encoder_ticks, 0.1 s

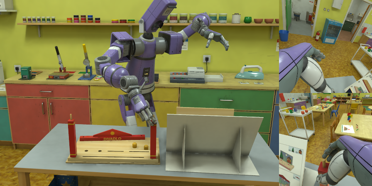R joints 92 48 -78 59 -105 35 -125, 705 -328 221, 27 48 -84, 87 -50 -1, 45, tips 15 17 125, 23 77 126, 6 77 126, -10 40 66. L joints 15 121 28 135 67 -64 146, 477 245 513, 64 -40 -65, -53 -85 0, 96, tips 15 12 123, 21 -106 124, 4 -106 125, -13 -107 122. Torso joints 474. Base. Camera 1802 -972 704, -85 45 -27, 46 89 0
3100,2592,1166,2721,848,2450,629,45,15,17,125,23,77,126,6,77,126,-10,40,66,2216,3429,2370,3585,2814,1317,3712,96,15,12,123,21,-106,124,4,-106,125,-13,-107,122,474,0,0,2048

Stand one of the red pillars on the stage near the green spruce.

3067,2572,1166,2686,854,2411,611,45,15,17,125,24,76,126,6,77,126,-10,40,66,2216,3429,2370,3585,2814,1317,3712,96,15,12,123,21,-106,124,4,-106,125,-13,-107,122,474,0,0,2048
